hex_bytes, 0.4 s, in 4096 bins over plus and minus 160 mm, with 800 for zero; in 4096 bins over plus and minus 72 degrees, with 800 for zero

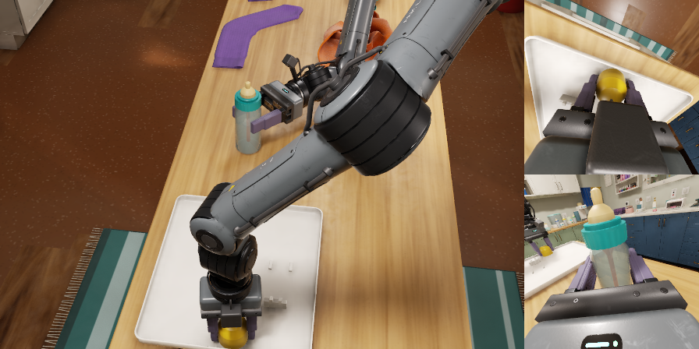R -29 862 1056, -79 0 -61, -61 0 79, 56. L -45 922 568, 0 100 0, -100 0 -5, 51. Camera 947, 0 70 71, 100 0 0

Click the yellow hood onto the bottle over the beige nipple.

80080080080080080074F7EC7FB75B8018007F98A2
